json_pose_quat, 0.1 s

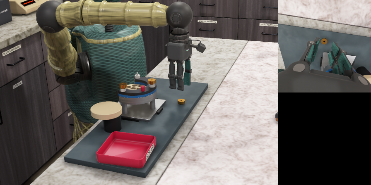R 771 42 1121, 0 1 -100, 62 -78 -1, 38. Camera 2058 -535 1700, -87 29 -40, 34 94 -5
{"arm": {"position": [0.771, 0.042, 1.121], "rotation": [0.003, -0.944, -0.330, 0.001], "gripper": 0.038}}

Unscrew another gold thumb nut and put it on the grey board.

{"arm": {"position": [0.772, 0.035, 1.159], "rotation": [0.000, -0.995, -0.101, 0.003]}}
